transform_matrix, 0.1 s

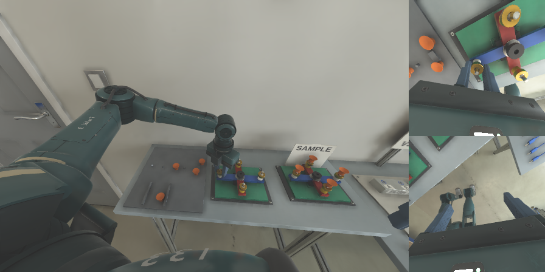R 331 -280 258, 0 0 -100, 0 -100 0, 110. L 447 123 70, 0 -1 -100, -30 -95 1, 26. Base. Camera 108 36 507, 72 33 -61, 42 -91 0
right matrix: 1.000 -0.002 0.000 0.331 -0.002 -1.000 0.000 -0.280 0.000 0.000 -1.000 0.258; gripper: 0.110
left matrix: 0.953 -0.303 -0.001 0.447 -0.303 -0.953 -0.007 0.123 0.001 0.007 -1.000 0.070; gripper: 0.026
base: 0.000 0.000 0.000

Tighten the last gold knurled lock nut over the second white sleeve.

right matrix: 1.000 -0.002 0.000 0.331 -0.002 -1.000 0.000 -0.279 0.000 0.000 -1.000 0.258
left matrix: 0.678 -0.735 -0.005 0.447 -0.735 -0.678 -0.001 0.124 -0.003 0.004 -1.000 0.071; gripper: 0.000
